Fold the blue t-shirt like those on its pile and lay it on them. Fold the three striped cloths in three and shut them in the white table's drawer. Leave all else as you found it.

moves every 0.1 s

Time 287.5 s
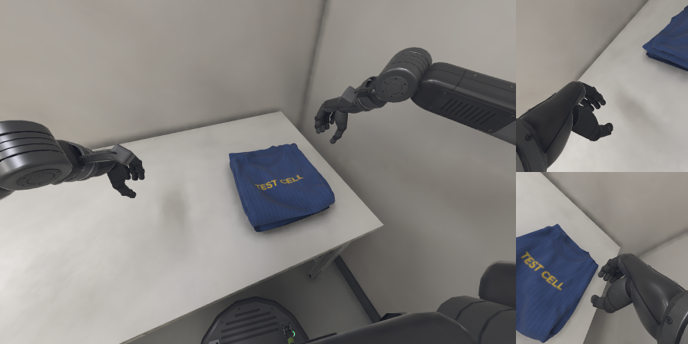C548 R550583361500600500455500589040t515519624i521574625m504574626r488575622l473576609e621542288 L424593321500600500512500401040t515481624i521426625m504426625r487425621l473423609e366554245 E488545

B499506501
B498512502
B498519503
B497526504
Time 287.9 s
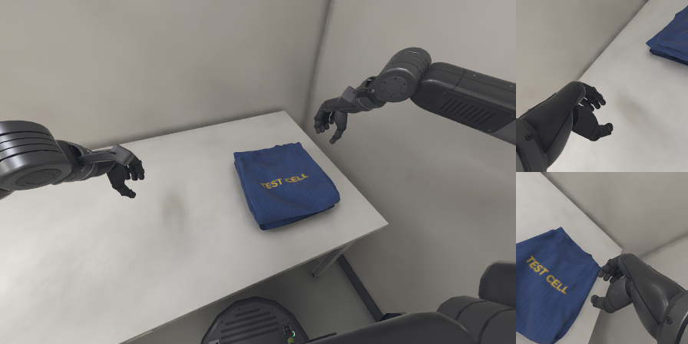C548 R550583361500600500455500589040t515519624i521574625m504574626r488575622l473576609e621541288 L423593321500600500512500401040t515481624i521426625m504426625r487425621l473423609e367554245 E488545

L497500498 B496532505
R498498499 B495538506
B494543507
B494549508
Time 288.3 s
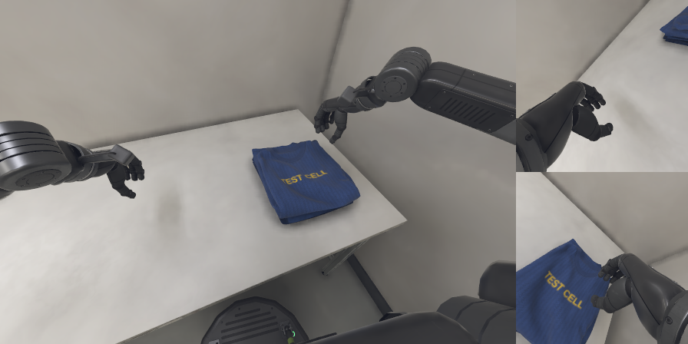C548 R550583361500600500455500589040t515519624i521574625m504574626r488575622l473576609e623541289 L423593321500600500513500401040t515481624i521426625m504426625r487425621l473423609e368554246 E488545

B493553508
B493558509
B492561510
B492564510
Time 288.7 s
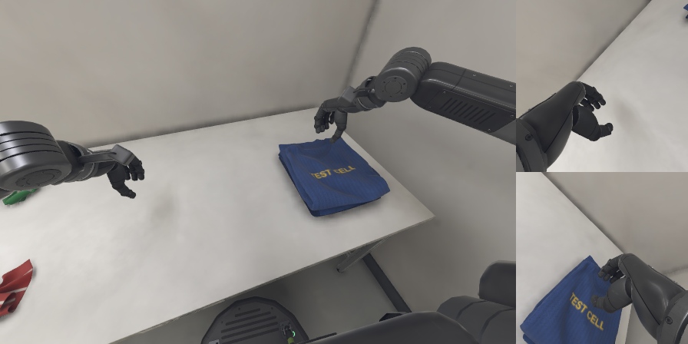C548 R550583361500600500455500589040t515519624i521574625m504574626r488575622l473576609e620541288 L423593321500600500512500401040t515481624i521426625m504426625r487425621l473423609e366554245 E488545

B491566510
B491569511
B491570512
B491570511
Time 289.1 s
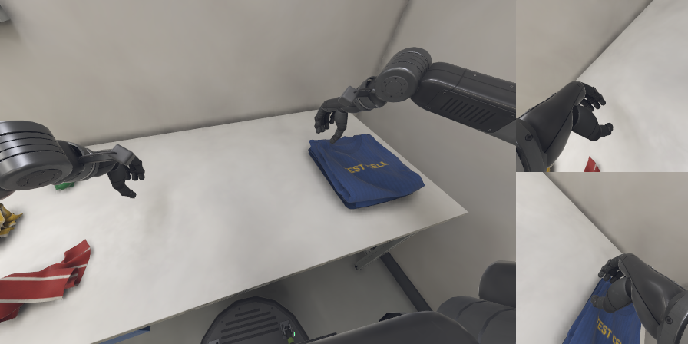C548 R550583361500600500455500589040t515519624i521574625m504574626r488575622l473576609e625542289 L424593321500600500512500401040t515481624i521426625m504426625r487425621l473423609e370554247 E488545

B490571511
B490569511
B491568511
B492566510
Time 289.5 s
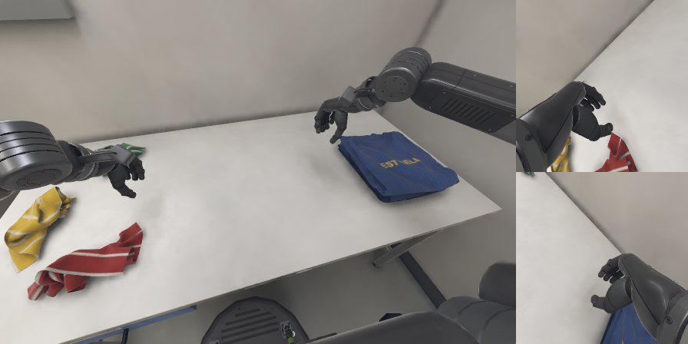C548 R550583361500600500455500589040t515519624i521574625m504574626r488575622l473576609e621542289 L424593321500600500512500401040t515481624i521426625m504426625r487425621l473423609e367554245 E488545

B492563510
B492560510
B492558509
B493554508
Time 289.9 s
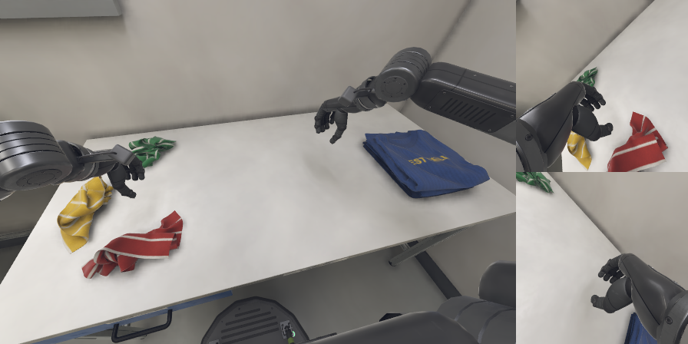C548 R550583361500600500455500589040t515519624i521574625m504574626r488575622l473576609e624541289 L424593321500600500512500401040t515481624i521426625m504426625r487425621l473423609e370554247 E488545

B494549508
B495543507
B495537506
B496532505
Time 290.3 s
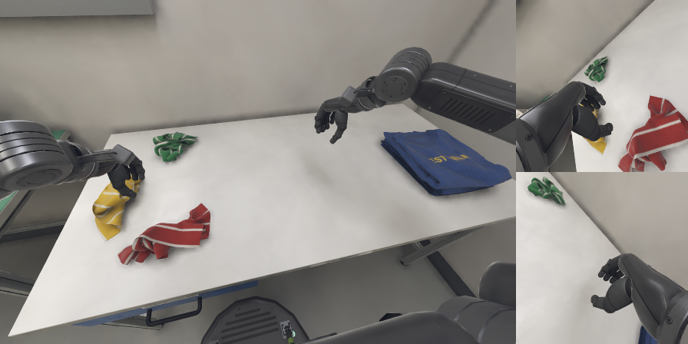C548 R550583361500600500455500589040t515519624i521574625m504574626r488575622l473576609e623542289 L424593321501600500512500401040t515481624i521426625m504426625r487425621l473423609e369554246 E488545

B497526504
B498519503
B498513502
hold
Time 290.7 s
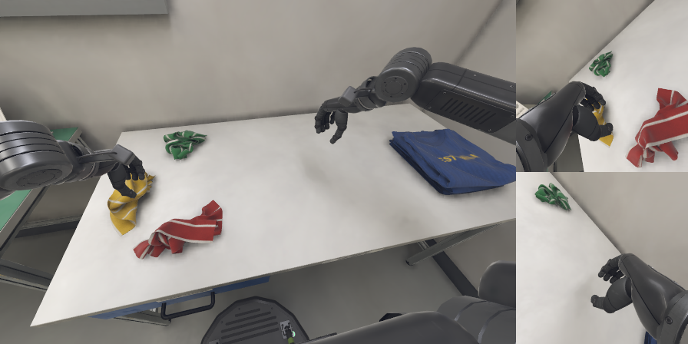C548 R550583361500600500455500589040t515519624i521574625m504574626r488575622l473576609e622542289 L424593321501600500512500401040t515481624i521426625m504426625r487425621l473423609e368554246 E488545

hold
hold
hold
hold
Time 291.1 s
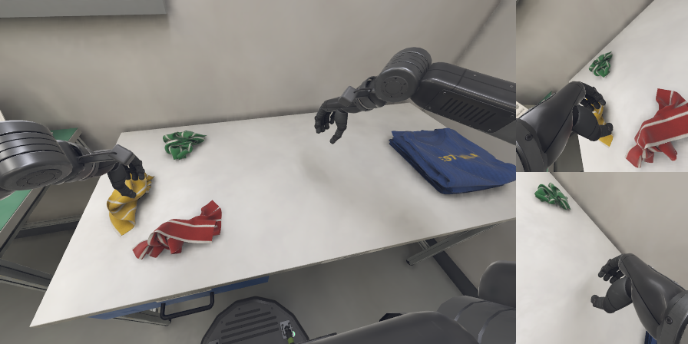C548 R550583361500600500455500589040t515519624i521574625m504574626r488575622l473576609e620542288 L424593321500600500512500401040t515481624i521426625m504426625r487425621l473423609e366554245 E488545

hold
E503501
E519503
E539507
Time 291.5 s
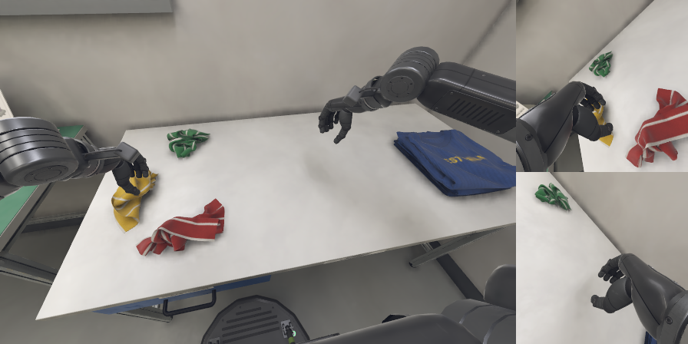C549 R555583359500600500458500591040t515519624i521574625m504574626r488575622l473576609e623541284 L427593324500600500509500400040t515481624i521426625m504426625r487425621l473423609e367554250 E490545

E550508
E541507
hold
hold
